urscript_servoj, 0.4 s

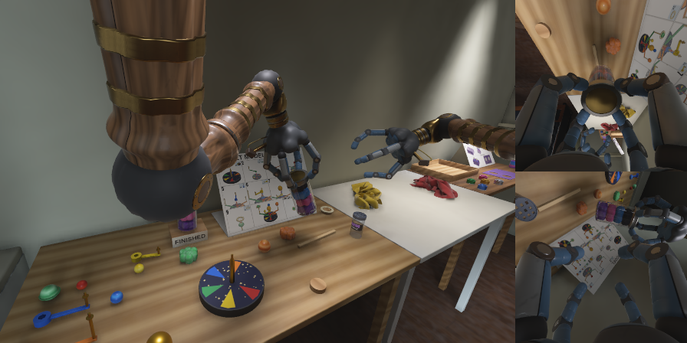R joints -87 -27 105 86 88 -87 -63, 599 -373 289, 35 81 -47, 51 25 82, 87, tips 0 -53 179, 53 0 179, 0 53 179, -54 0 178. L joints 19 18 -54 100 33 -92 -86, 580 -104 261, 5 -41 -91, 63 72 -29, 69, tips 0 45 178, 44 0 178, 0 -44 179, -45 0 178. Torso joints 592. Base. Camera -36 247 516, 89 -32 -33, -33 -94 4
servoj([-1.5216, -0.4695, 1.8376, 1.5064, 1.5339, -1.5212, -1.0960]) # right
rq_move(142) # right
set_thumb([0.000, -0.053, 0.179]) # right
set_index([0.053, 0.000, 0.179]) # right
set_middle([0.000, 0.053, 0.179]) # right
set_ring([-0.054, 0.000, 0.178]) # right
servoj([0.3282, 0.3225, -0.9469, 1.7483, 0.5683, -1.6019, -1.4967]) # left
rq_move(164) # left
set_thumb([0.000, 0.045, 0.178]) # left
set_index([0.044, 0.000, 0.178]) # left
set_middle([0.000, -0.044, 0.179]) # left
set_ring([-0.045, 0.000, 0.178]) # left
set_torso([0.592])
set_base([0.000, 0.000, 0.0000])

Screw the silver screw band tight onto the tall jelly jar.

servoj([-1.5940, -0.3759, 1.9213, 1.3014, 1.9320, -1.6101, -0.9306]) # right
set_index([0.054, 0.000, 0.179]) # right
servoj([0.2575, 0.3411, -0.7636, 1.7413, 0.7565, -1.5961, -0.8453]) # left
rq_move(184) # left
set_thumb([0.000, 0.024, 0.169]) # left
set_index([0.015, 0.002, 0.166]) # left
set_middle([0.001, -0.015, 0.167]) # left
set_ring([-0.016, 0.000, 0.166]) # left
